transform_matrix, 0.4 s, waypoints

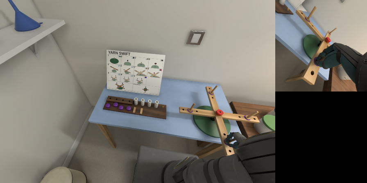R 249 -243 104, 11 -2 -99, 99 -2 11, 4, tips 12 32 104, 17 44 104, 2 53 105. Base. Camera 15 171 682, 64 11 -76, 17 -99 0
matrix: 0.018 0.994 0.106 0.249 1.000 -0.016 -0.025 -0.243 -0.023 0.107 -0.994 0.104; gripper: 0.004; thumb: 0.012 0.032 0.104; index: 0.017 0.044 0.104; middle: 0.002 0.053 0.105
base: 0.000 0.000 0.000

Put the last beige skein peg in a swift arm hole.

matrix: 0.019 0.994 0.106 0.249 1.000 -0.016 -0.024 -0.243 -0.022 0.107 -0.994 0.156; gripper: 0.037; thumb: 0.012 0.017 0.104; index: 0.018 0.064 0.105; middle: 0.003 0.066 0.105
